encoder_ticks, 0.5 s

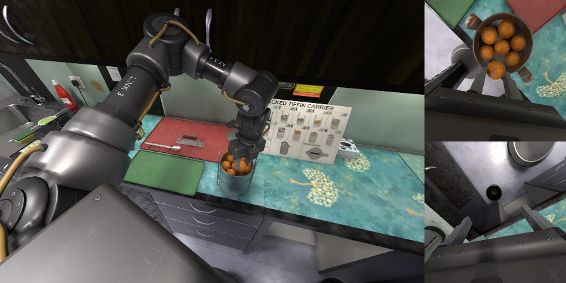R joints -5 132 -6 120 -57 30 128, 356 -525 326, 0 0 -100, 0 100 0, 110. L joints 111 19 -113 113 -68 13 57, 473 137 211, -1 0 -100, 81 -58 -1, 37. Torso joints 803. Base. Head 33 44. Camera 120 43 663, 60 39 -69, 54 -84 0
1992,3551,1980,3410,1400,2389,3509,110,3316,2263,767,3333,1271,2200,2693,37,803,0,0,2048,2420,2549

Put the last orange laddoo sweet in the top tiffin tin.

1992,3551,1980,3410,1400,2389,3508,110,3313,2258,768,3321,1272,2197,2687,33,803,0,0,2048,2420,2549
